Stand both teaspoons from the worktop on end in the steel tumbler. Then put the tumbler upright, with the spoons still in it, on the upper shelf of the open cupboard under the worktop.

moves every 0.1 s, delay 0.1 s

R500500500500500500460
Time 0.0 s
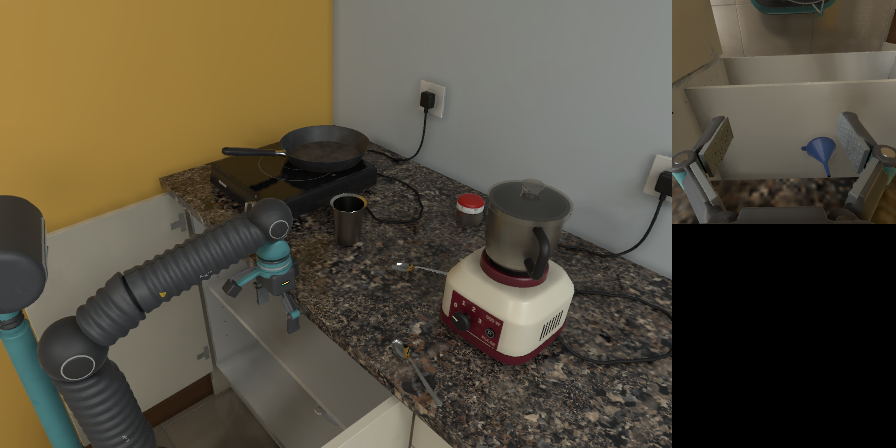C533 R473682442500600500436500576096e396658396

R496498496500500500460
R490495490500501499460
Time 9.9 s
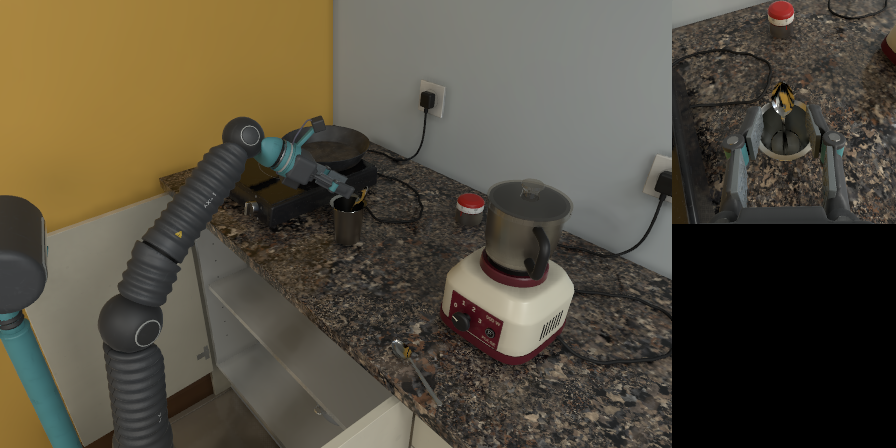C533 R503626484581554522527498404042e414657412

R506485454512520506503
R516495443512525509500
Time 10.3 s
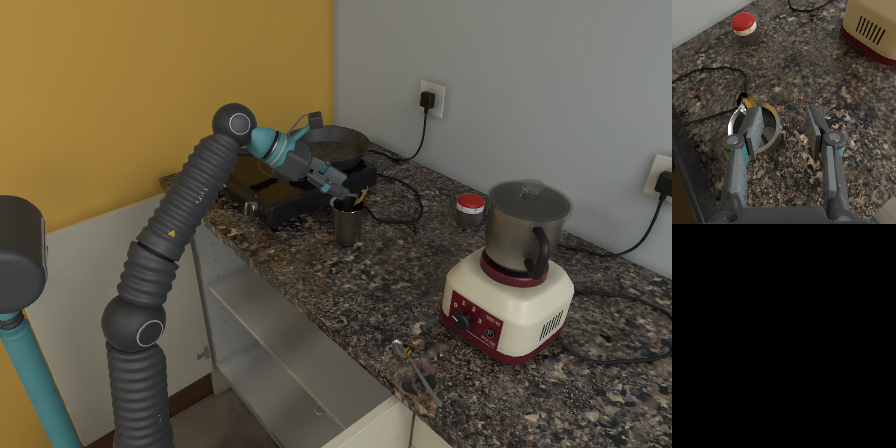C533 R506621465579560508499514401042e417658412

R519518443502525510500
R519523444500524510500
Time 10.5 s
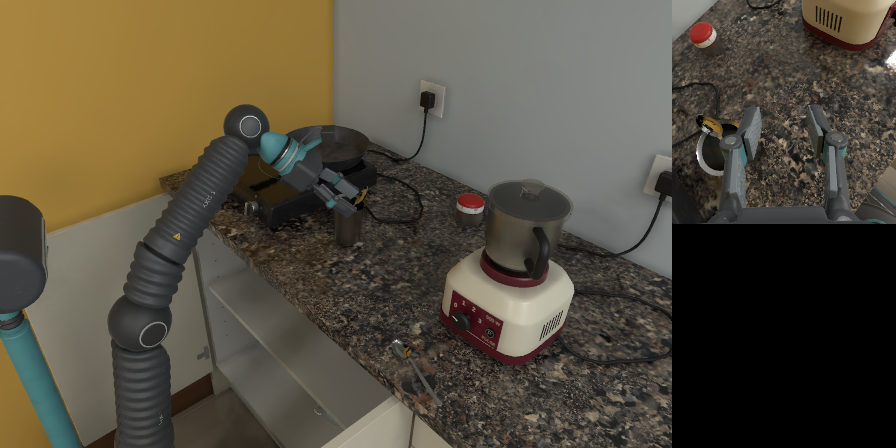C533 R511624453575566496481516403045e419658413

R518525444500523510500
R516525443501523510500
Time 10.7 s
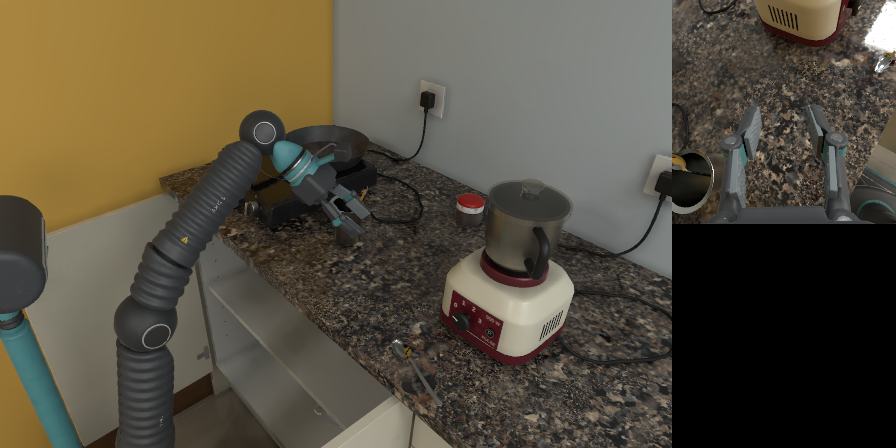C533 R515629441569571484464514408045e421658412

R515526444501524510500
R515526444501526510500
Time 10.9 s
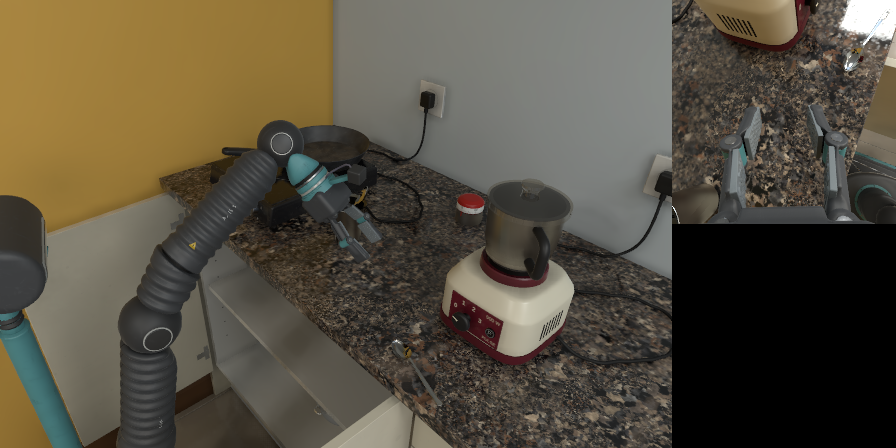C533 R518633433562575477452513413045e423658412

R515526445502527510500
R515526448503527510500
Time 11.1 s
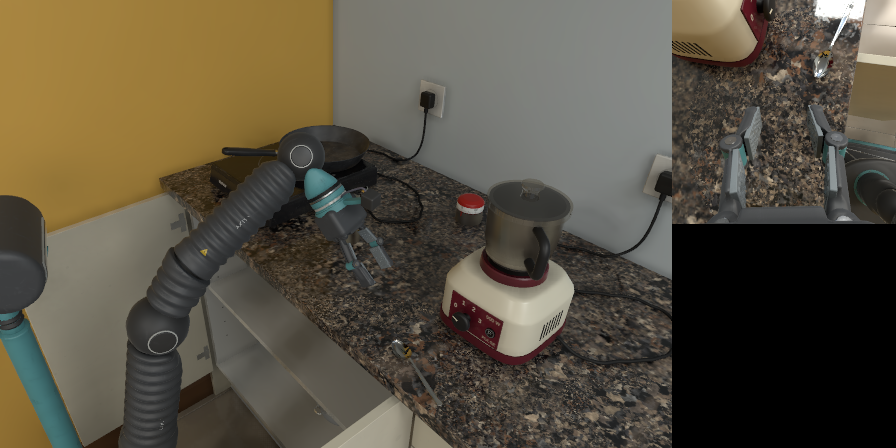C533 R522640418549580465433509427045e430660411

R514525454502525510500
R511522466501520508500
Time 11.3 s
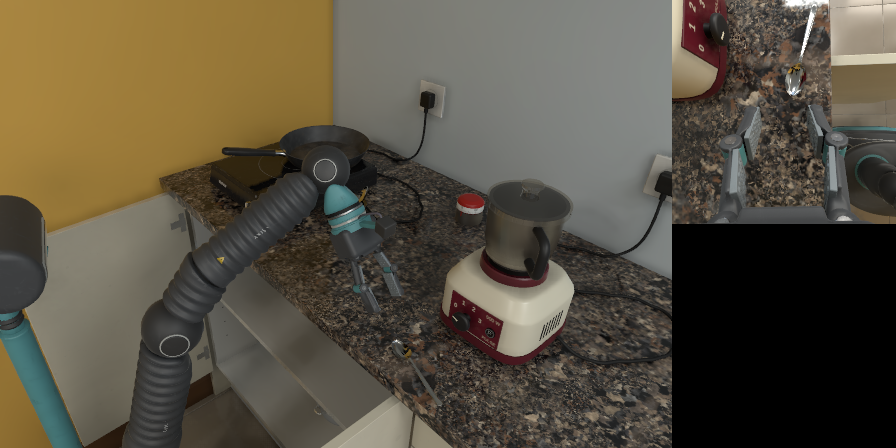C533 R525645408536584460420506441045e438662411

R508517478501513505500
R504509489500507503500
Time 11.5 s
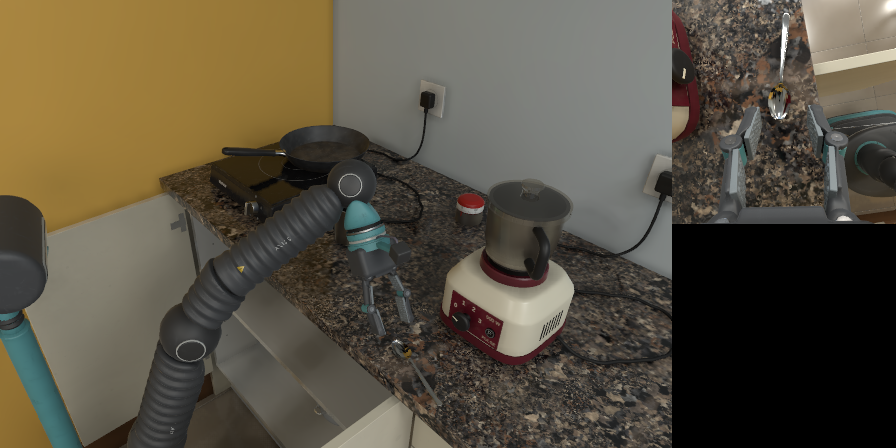C533 R527649401526586456412502452045e442663410

hold
hold
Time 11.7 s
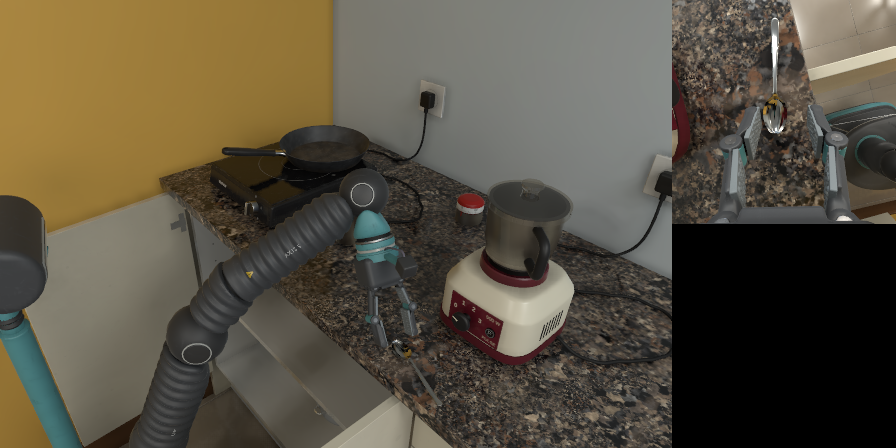C533 R528651400522587456411500455045e443663410

hold
R504508500
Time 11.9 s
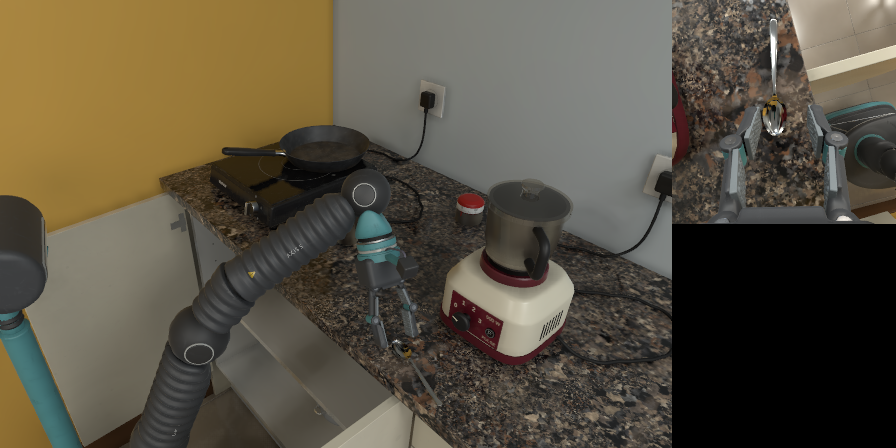C533 R528651400522587455411500455045e443663410

R507515500500501500500
R507515500
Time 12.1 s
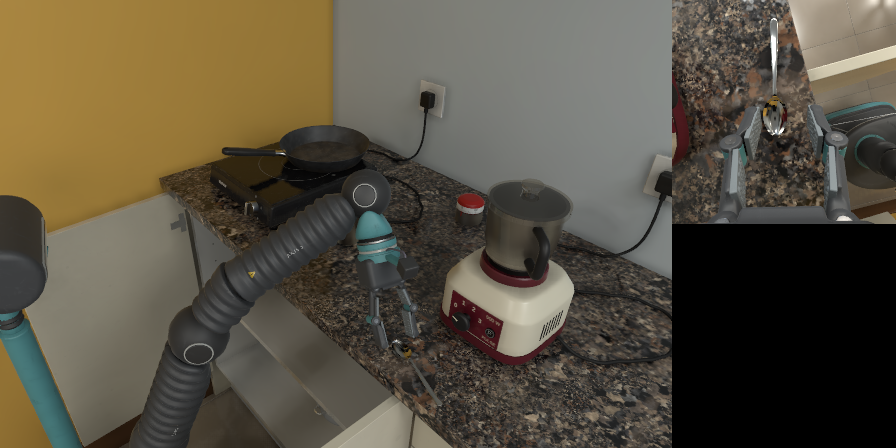C533 R528652400522587455411500455045e443663410

R504511500
R503509500
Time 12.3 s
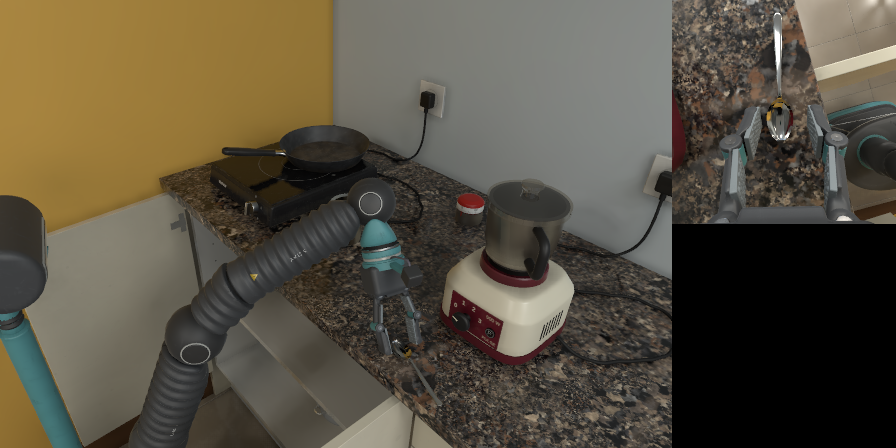C533 R530656400522587455410500456045e441663410

R503508500
R502505500
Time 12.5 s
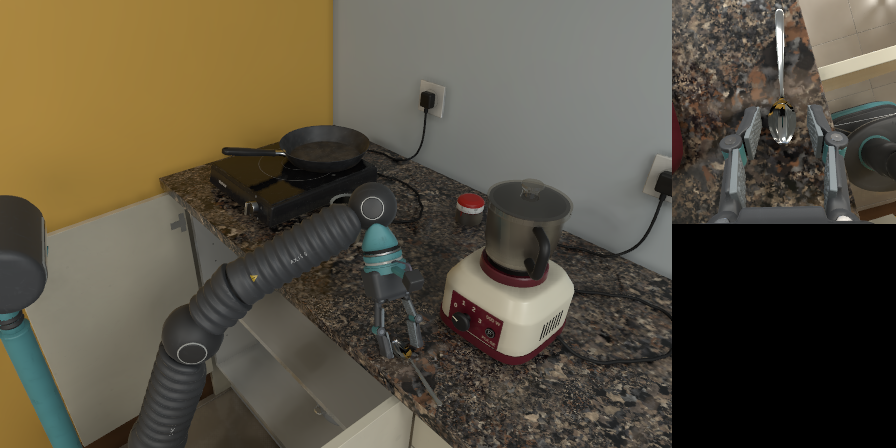C533 R531658400522587455410500456045e440662409

hold
hold
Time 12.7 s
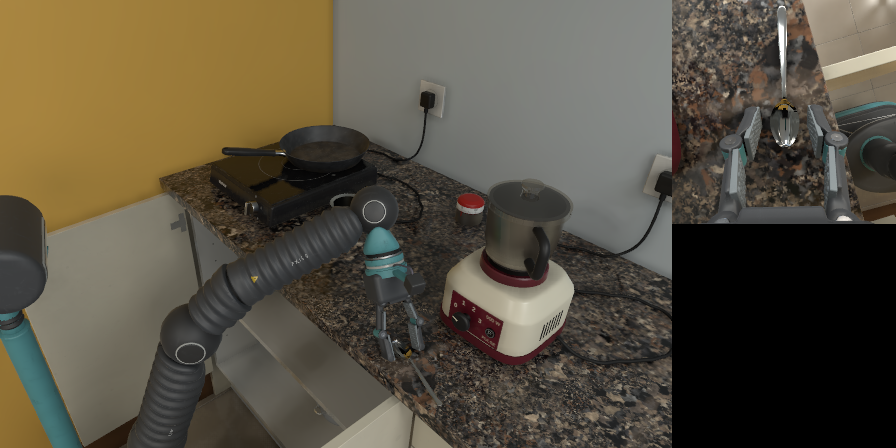C533 R531659400522587455410500456045e440662409

R500500500500500500460
R500500500500500500460
R500500500500500500460
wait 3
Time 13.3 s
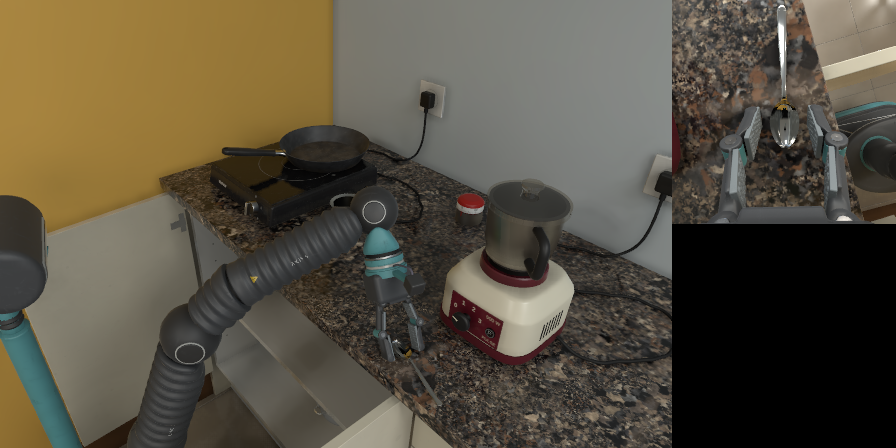C533 R531659400522587455410500456045e440662409

R500500500500500500460
R500501500500500500468
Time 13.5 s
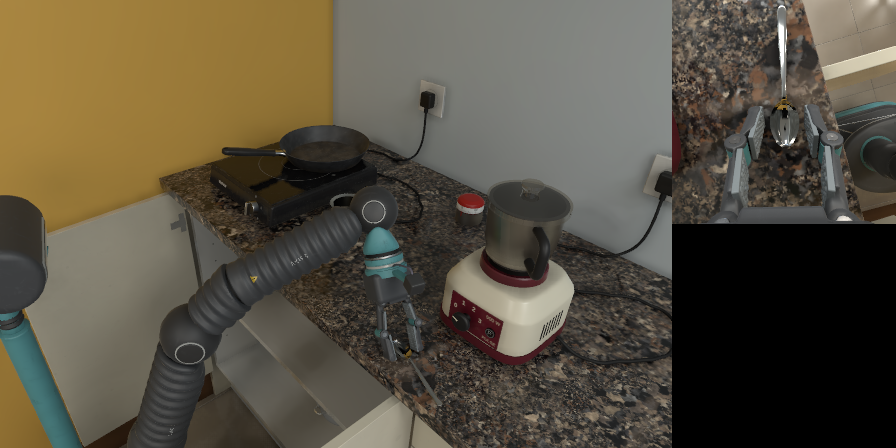C533 R531659400522587455410500456028e440662409

hold
hold
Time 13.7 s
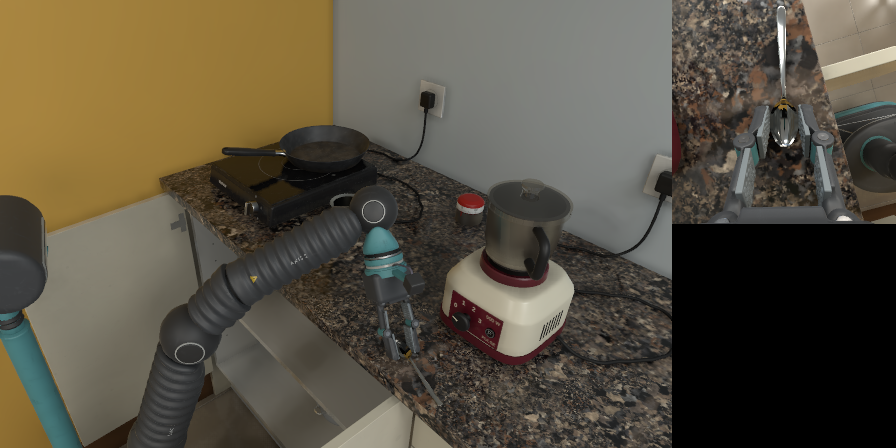C533 R531659400522587455410500456027e440662409

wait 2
R498494500
R496487501501500499500
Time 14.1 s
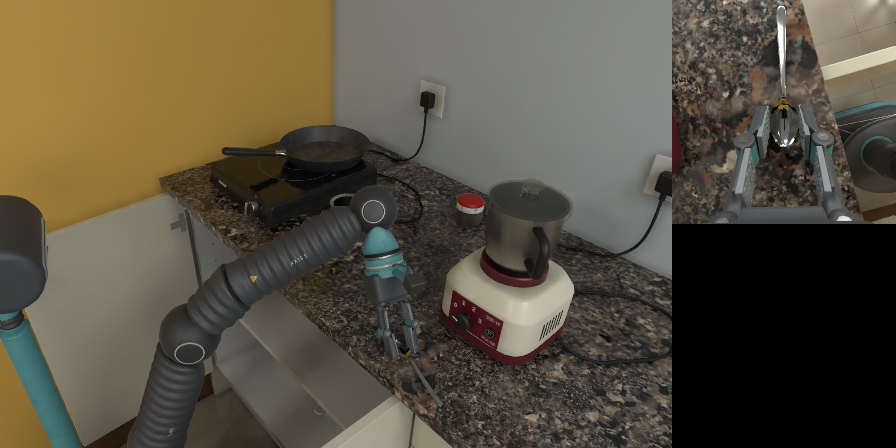C533 R531658400522587455410500456027e440662409

R493480508506501495500
R492477516512503490500
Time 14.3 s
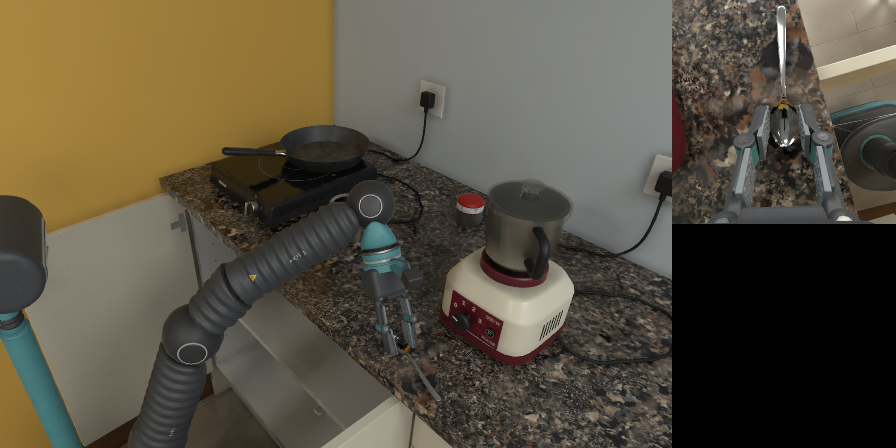C533 R529654401524587458410504457027e441663410

R490475528521506485500
R489475537528508482500
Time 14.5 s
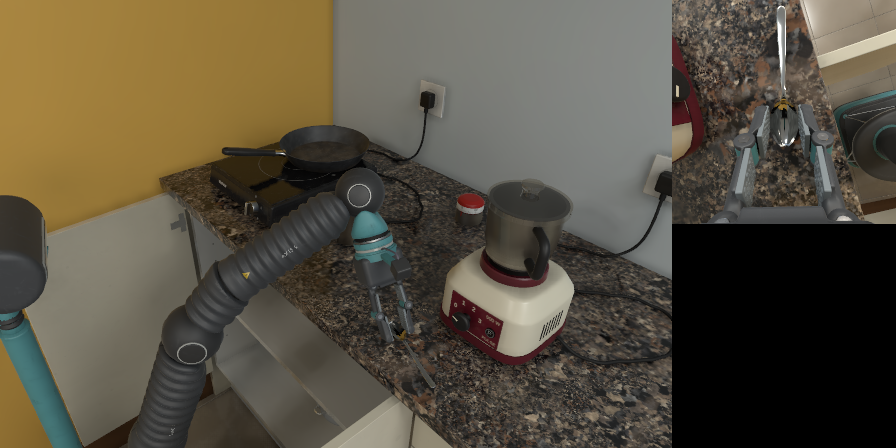C533 R527649406532590469409519462027e439662409

R487474544533509484500
R485473548535509487500
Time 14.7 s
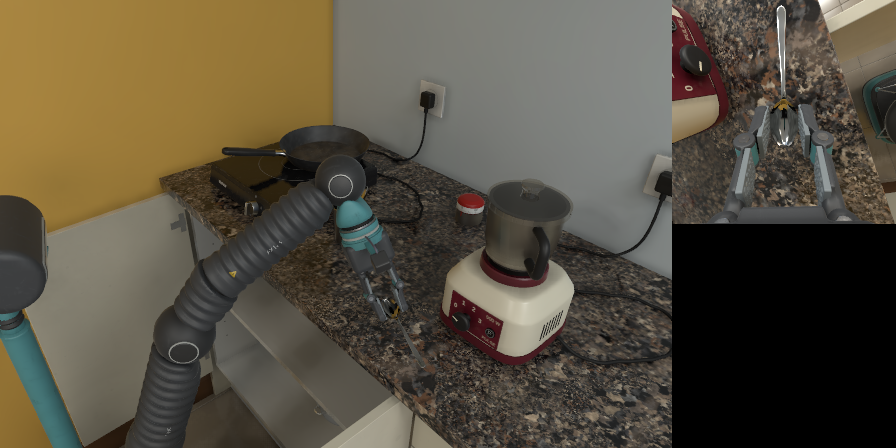C533 R524643415541590488411537475027e436661409

R485471551536509490500
R484467552536508492500
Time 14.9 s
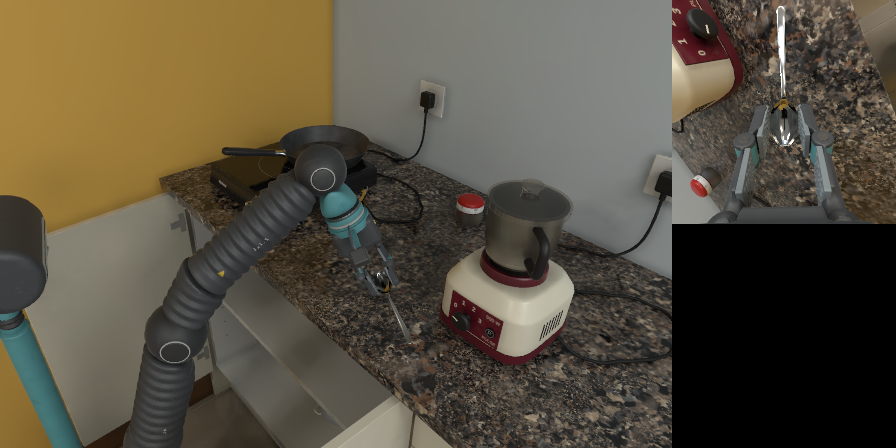C533 R521637426547588508413548492027e432660408

R485465553536507493500
R486463553535506494500
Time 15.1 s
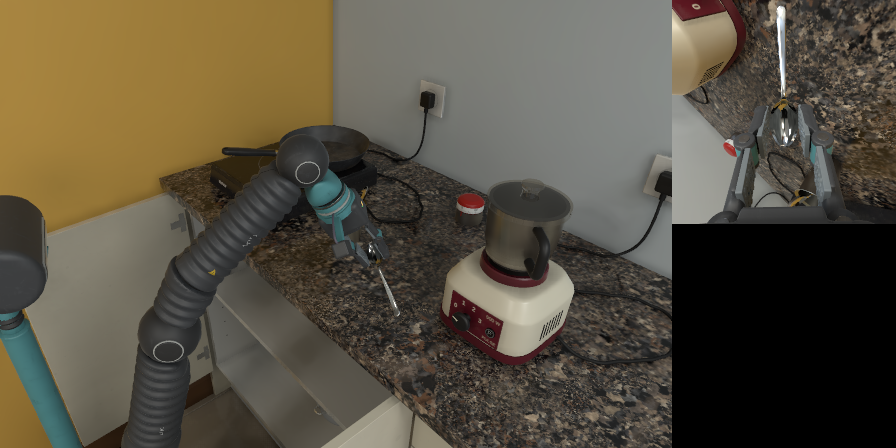C533 R518630437552581527415552509027e430659408

R487462552535505495500
R488461551535504497500
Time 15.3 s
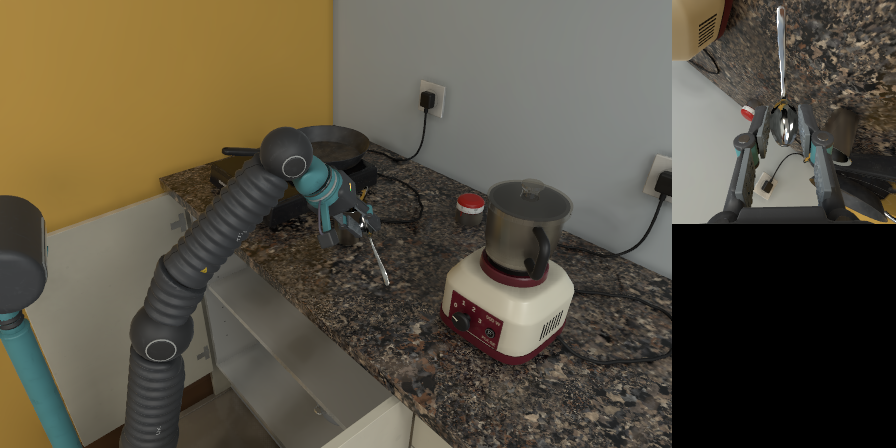C533 R515622448556571543417550525027e427659408

R486462550537505500500
R486466547537505503500
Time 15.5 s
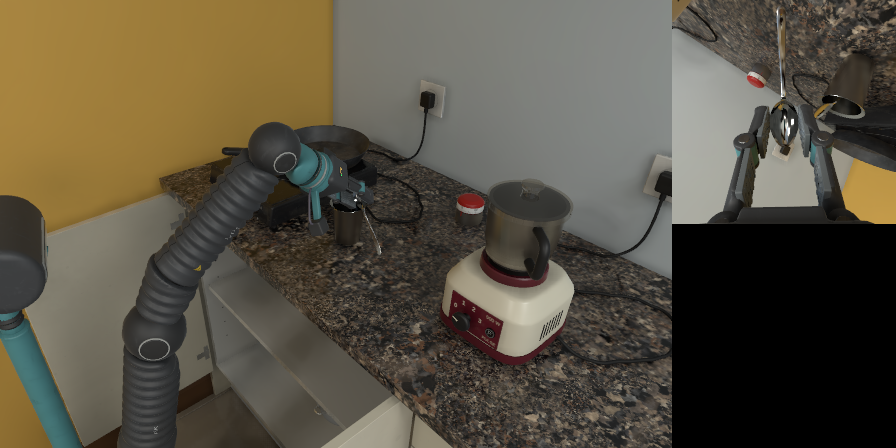C533 R512616456557561554418544536027e425658408

R487474542536505507500
R490483535532505511500
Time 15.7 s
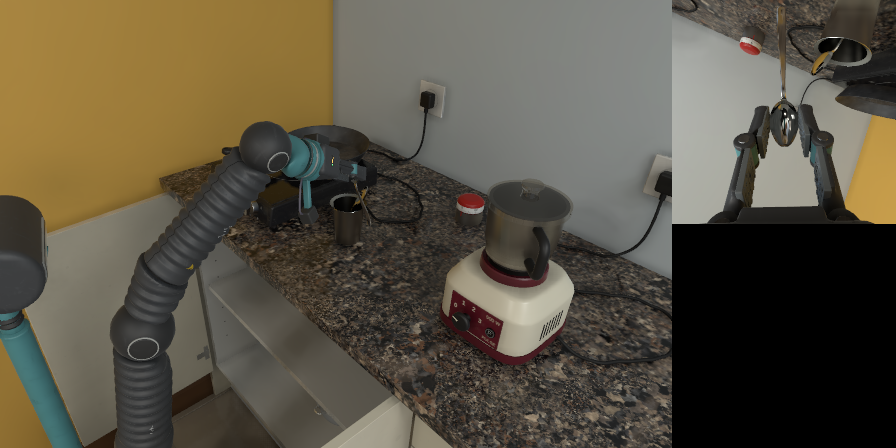C533 R508608467557545569418525552027e418657406

R493493525524504511500
R496501516515503509500
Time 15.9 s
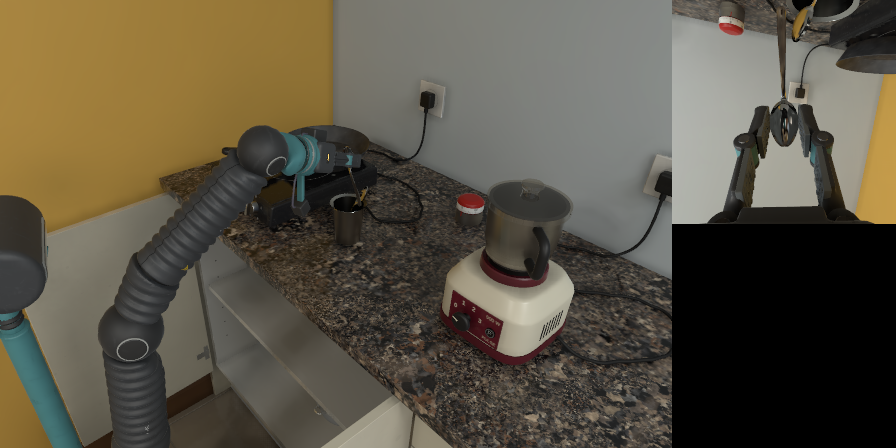C533 R507606473556537574418508557027e414657405

R498503508508501505500
hold
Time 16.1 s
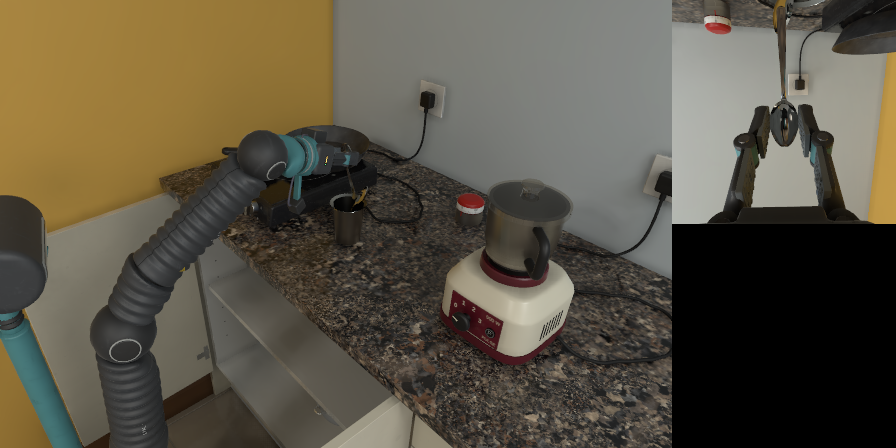C533 R506607475555534576419500558027e412657405

hold
R501501500
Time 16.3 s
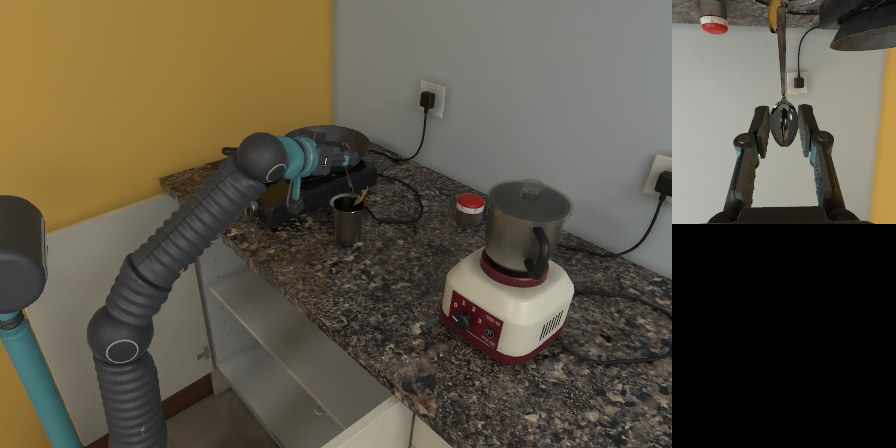C533 R506607475555534576419500558027e412657405

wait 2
R502508502498500502500
R504518505495500504500
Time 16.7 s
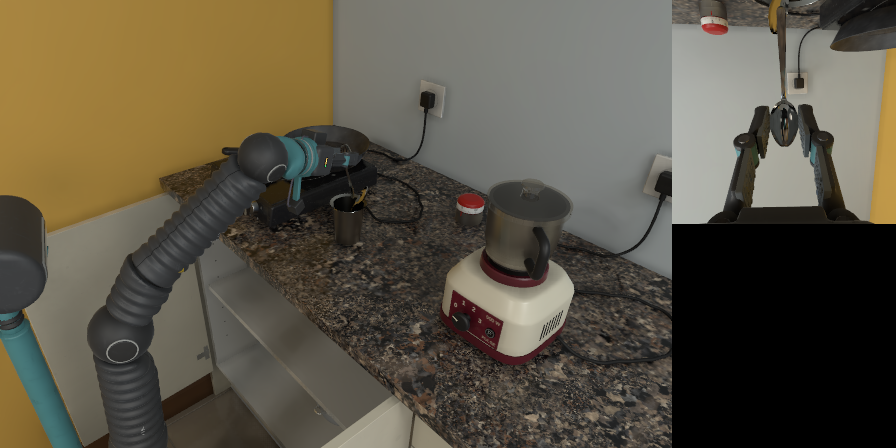C533 R506607475555534576419500558027e412657405

R507528509492500506500
R507534510490500508500
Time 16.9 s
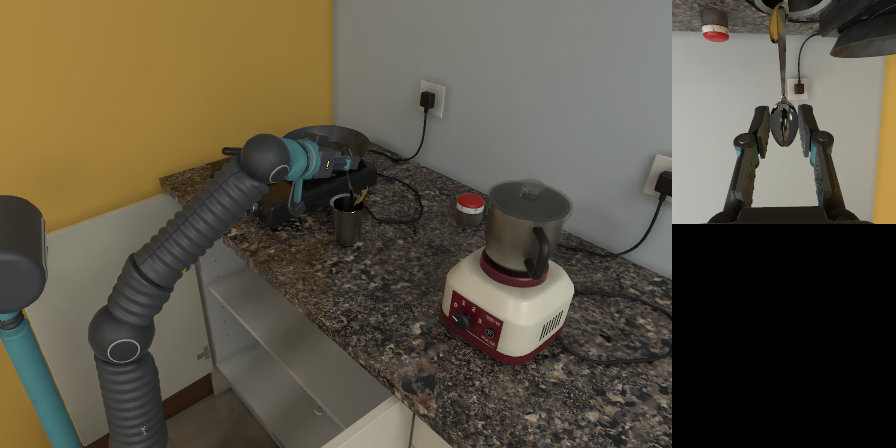C533 R507612476554539575419500558027e413657405

R508537511489500508500
R507534510489500507500
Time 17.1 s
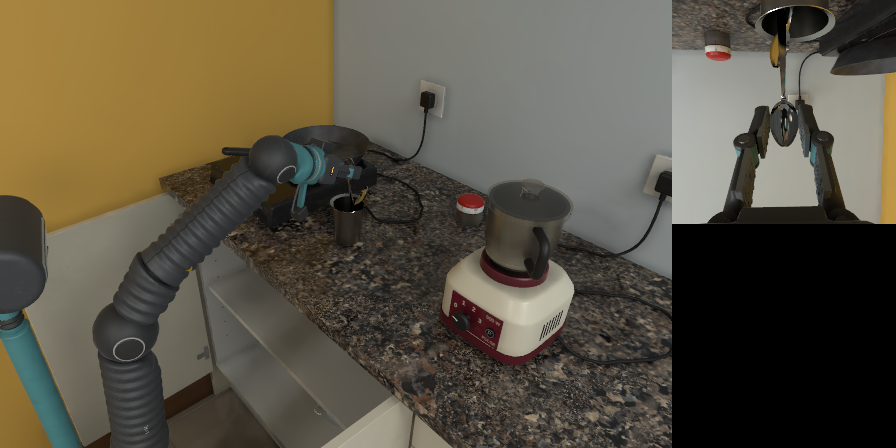C533 R509620479551548571419500558027e415657407

R506527508492500506500
R504519505495500505500
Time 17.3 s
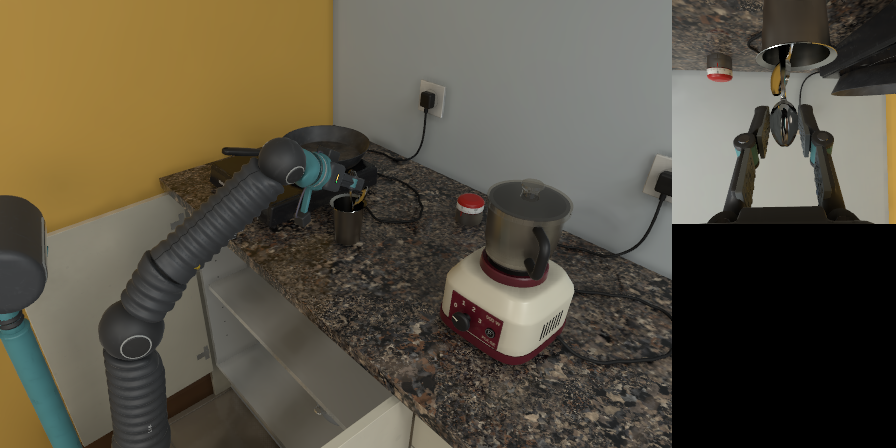C533 R510627481549556567419500558027e417657408

R503514503496500503500
R503511503496500502515
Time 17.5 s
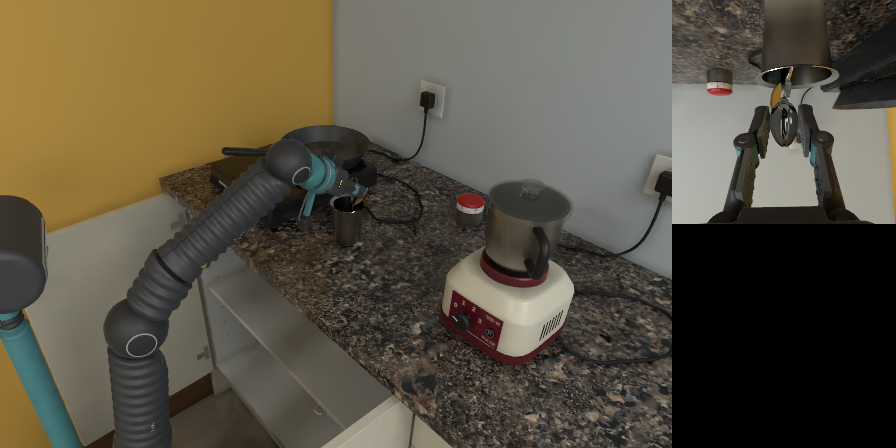C533 R511630482547559566419500558027e418658408

R501505502
hold
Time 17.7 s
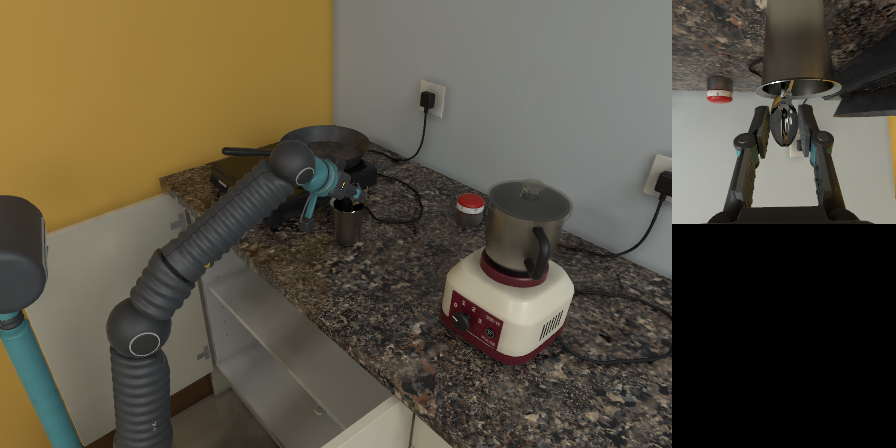C533 R512633482546561564419500558027e419658409

hold
R500500499
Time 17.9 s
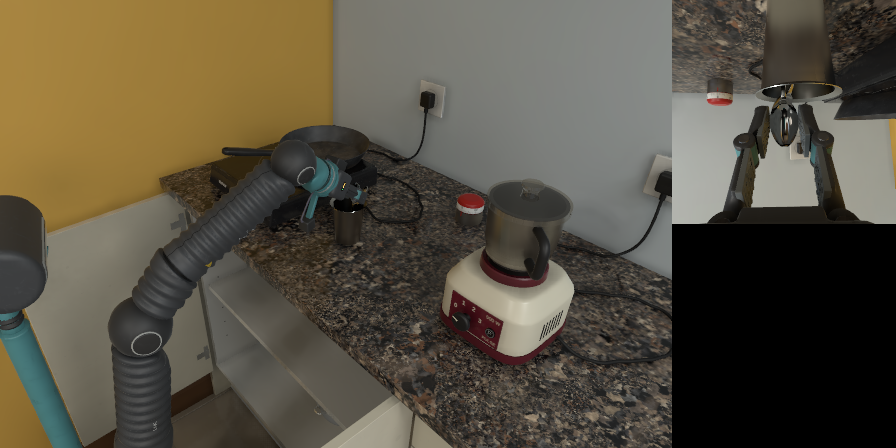C533 R511633482546561564419500558037e419658409

hold
R500500500
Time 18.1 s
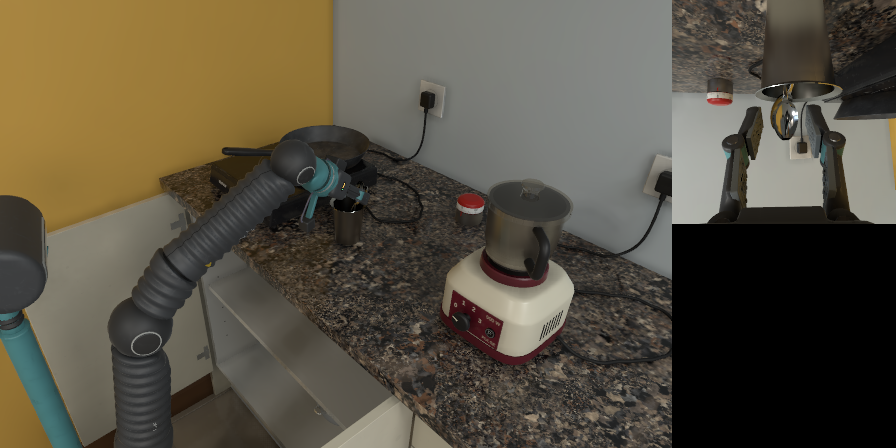C533 R511633482546561564419500558042e419658409

hold
hold
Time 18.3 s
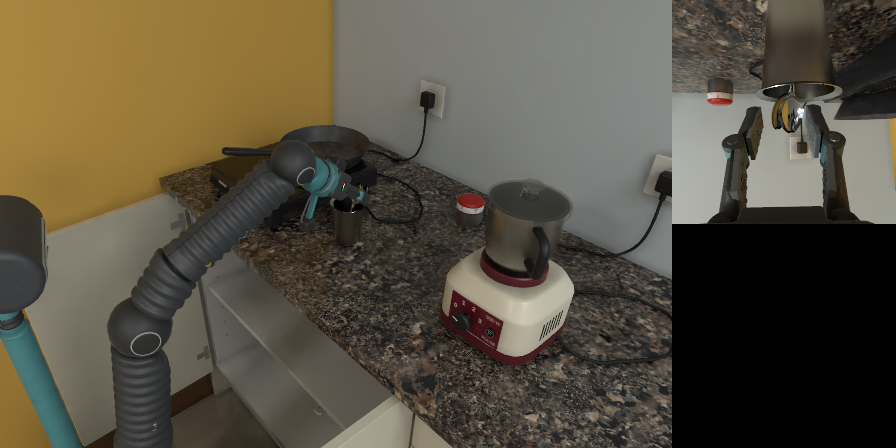C533 R511633482546561564419500558042e419658409

hold
R495498494
R490496487
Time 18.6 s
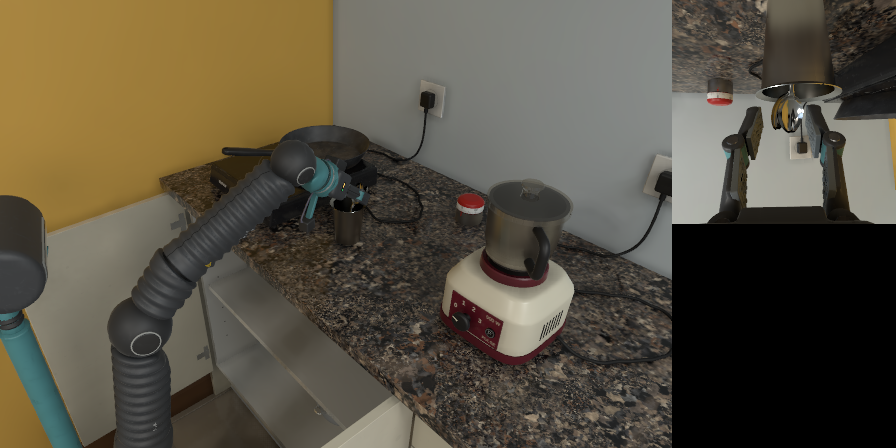C533 R511633482546561564419500558042e418657408

R485493481
R484494478500500500540
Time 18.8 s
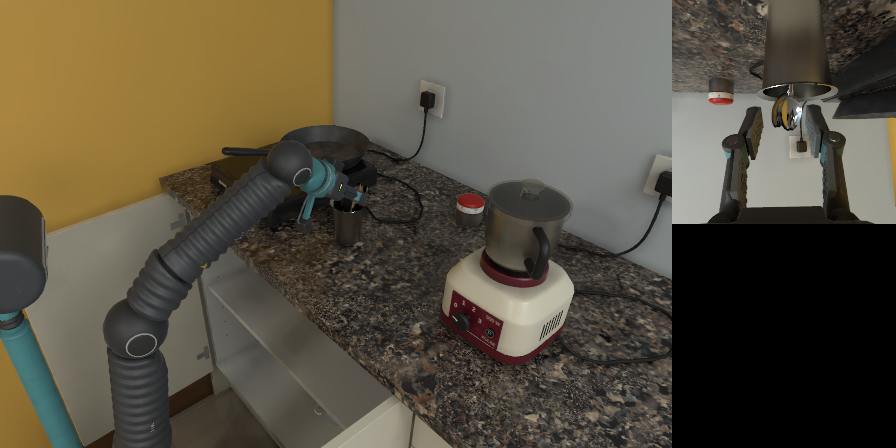C533 R509632479546561564419500558042e415657406

R479496476501501499540
R478503478501503499540
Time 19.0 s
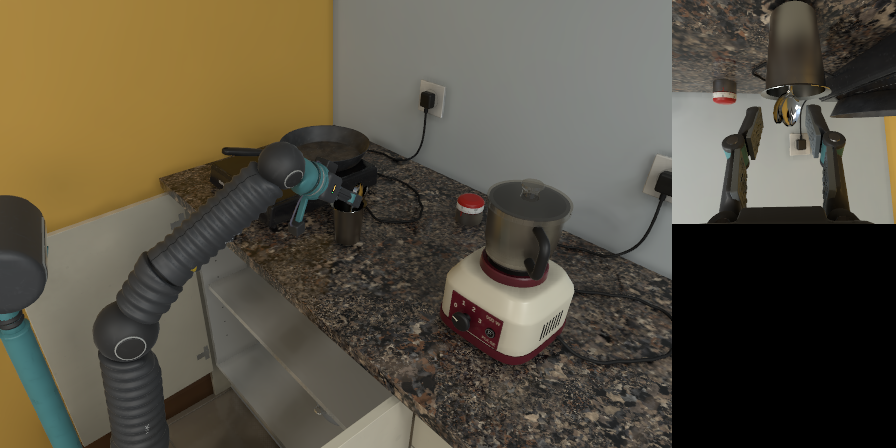C533 R505630474547561564419500558042e409657404

R479516488501505499540
R484528498502506499540
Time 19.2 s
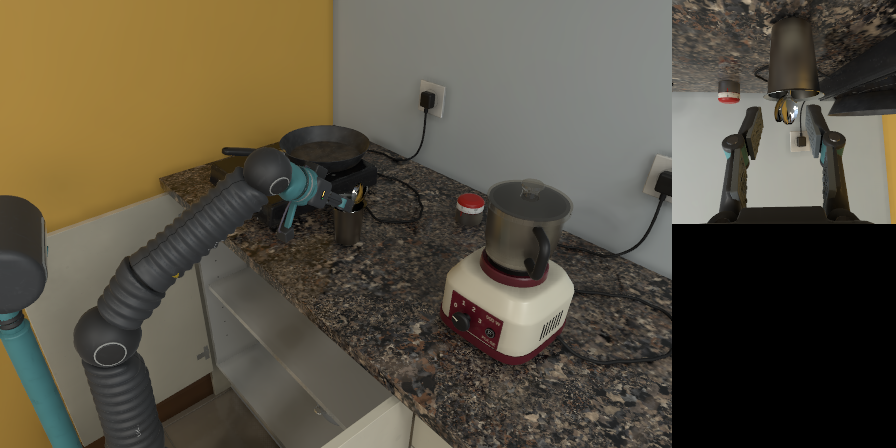C533 R501631470548560564420501560044e405657402

R488527502502505499538
R492519501501503499500
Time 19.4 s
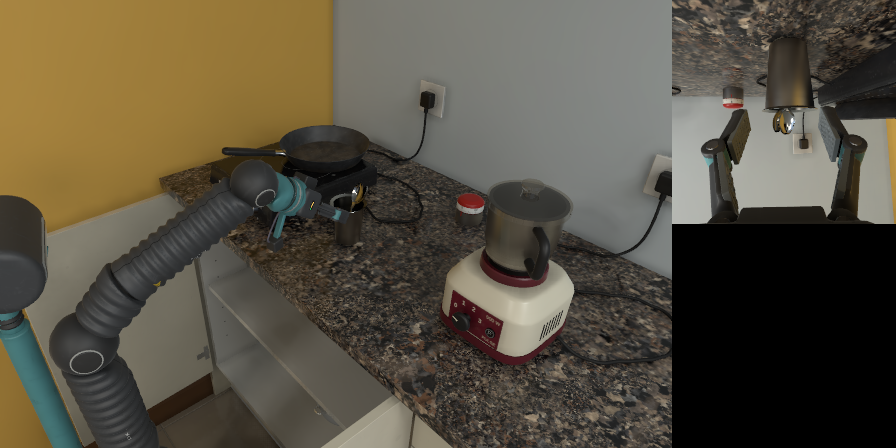C533 R497638470552558563423500564085e394658396

R496510501
hold
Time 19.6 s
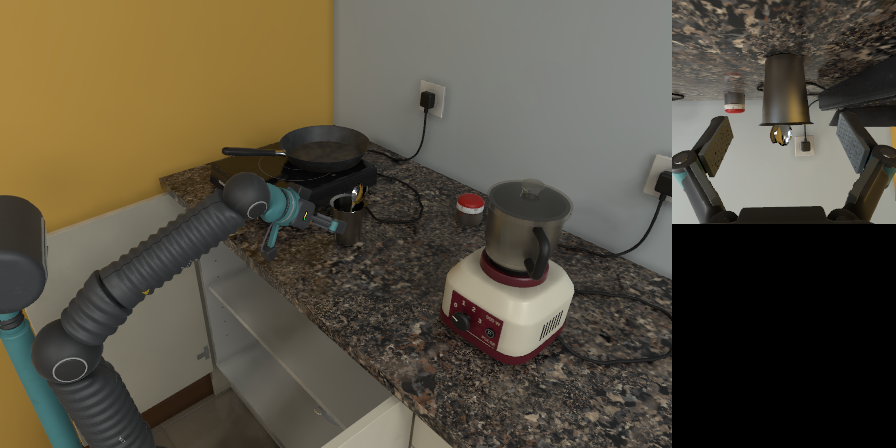C533 R496641470554557562424500565096e392658394

hold
hold
